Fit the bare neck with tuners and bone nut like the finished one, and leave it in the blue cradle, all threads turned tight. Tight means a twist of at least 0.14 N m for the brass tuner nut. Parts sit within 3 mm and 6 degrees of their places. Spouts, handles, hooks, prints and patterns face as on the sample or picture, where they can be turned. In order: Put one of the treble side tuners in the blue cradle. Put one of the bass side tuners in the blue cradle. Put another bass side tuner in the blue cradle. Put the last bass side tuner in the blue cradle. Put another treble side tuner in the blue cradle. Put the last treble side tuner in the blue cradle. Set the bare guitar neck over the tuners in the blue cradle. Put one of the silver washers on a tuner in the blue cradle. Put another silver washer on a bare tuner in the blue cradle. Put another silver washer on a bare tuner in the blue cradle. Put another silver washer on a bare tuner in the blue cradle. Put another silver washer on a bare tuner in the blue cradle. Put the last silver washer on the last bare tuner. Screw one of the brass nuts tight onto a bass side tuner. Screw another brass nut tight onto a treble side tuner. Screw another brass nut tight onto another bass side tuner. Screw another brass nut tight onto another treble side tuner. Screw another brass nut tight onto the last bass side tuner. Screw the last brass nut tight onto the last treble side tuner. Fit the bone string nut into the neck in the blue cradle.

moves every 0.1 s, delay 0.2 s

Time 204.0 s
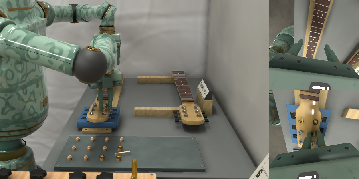C517 R472608546500600500591500541020e469551473 L470586627500600501600500496075e426537684

R499499500500442500500
R499499500500442500500
R499500500500441500500
R500500500500441500500
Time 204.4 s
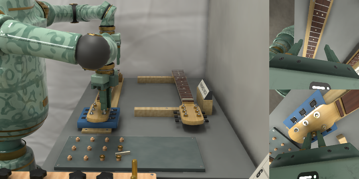C517 R472608546500600500531500595020e471543474 L470586627500600501600500496075e426537684

R500500500500442500500
R500499500499442500500
R500499500499442500500
R500499500500442501500
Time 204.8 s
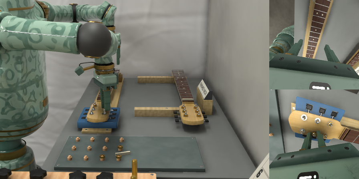C517 R472609546500600500450500586020e472535475 L470586627500600501600500496075e426537684

R499500500500442501500
R499500499500442500500
R499499500500442500500
R500499500500442500500
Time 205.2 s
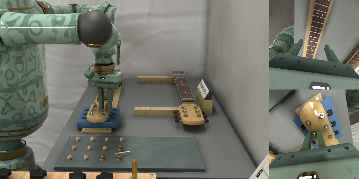C517 R472609546500600500402500521020e472529478 L470586627500600501600500496075e426537684

R500500500499442500500
R500500499499441500500
R500499500500441500500
R499499500500442501500
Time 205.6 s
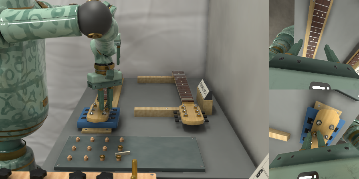C517 R472609546500600500419500441020e472523480 L470586627500600501600500496075e426537684

R499499500500442500500
R500500500499442500500
R500500500499442500500
R500500500499442500500
